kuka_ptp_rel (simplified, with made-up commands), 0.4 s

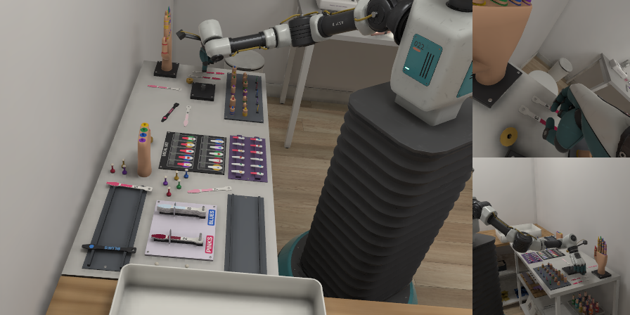R joints 3 59 69 25 -89 108, 272 -732 31, 0 1 -100, -54 -84 -1, 4, tips 17 33 106, 18 62 108, 6 43 74, -9 40 66, -21 39 60. Torso joints 312. Base. Camera 1064 586 854, -47 -62 -63, -84 53 11

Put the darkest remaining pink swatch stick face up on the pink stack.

PTP_REL {A1 0.20, A2 -0.40, A3 -0.25, A4 -0.69, A5 0.07, A6 0.29}
